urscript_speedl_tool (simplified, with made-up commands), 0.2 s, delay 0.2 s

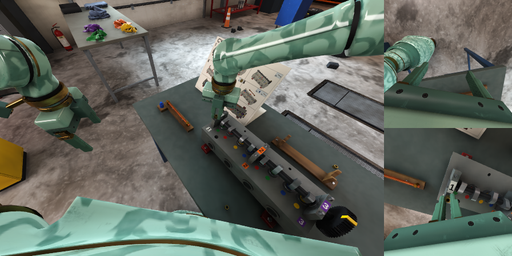R 93 362 329, 1 100 0, 94 -1 -35, 12. L -298 313 214, 0 100 1, -19 -1 98, 92. Base. Camera 530, 0 80 59, 100 0 0

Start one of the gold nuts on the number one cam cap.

right: speedl(in_tool([0.000, 0.000, -0.022, 0.00, 0.00, 0.00]), a=5)
right: rq_move(255)
left: speedl(in_tool([0.000, 0.000, 0.000, 0.00, 0.00, 0.00]), a=5)
left: rq_move(42)
set_base([0.000, 0.000, 0.00])
